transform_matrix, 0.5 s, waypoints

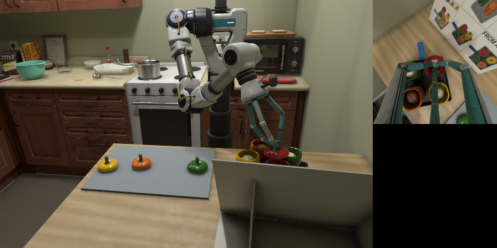R 618 125 150, 41 37 -83, 27 -92 -28, 9, tips 0 -11 199, 10 6 200, -9 5 199. Base. Camera 1356 -89 544, -91 -7 -40, -5 100 -4
matrix: 0.872 0.271 0.407 0.618 0.112 -0.921 0.373 0.125 0.476 -0.279 -0.834 0.150; gripper: 0.009; thumb: 0.000 -0.011 0.199; index: 0.010 0.006 0.200; middle: -0.009 0.005 0.199
base: 0.000 0.000 0.000

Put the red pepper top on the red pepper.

matrix: 0.869 0.281 0.408 0.620 0.118 -0.917 0.380 0.134 0.481 -0.282 -0.830 0.148; gripper: 0.000; thumb: 0.000 0.000 0.195; index: -0.004 -0.005 0.194; middle: 0.004 -0.002 0.194
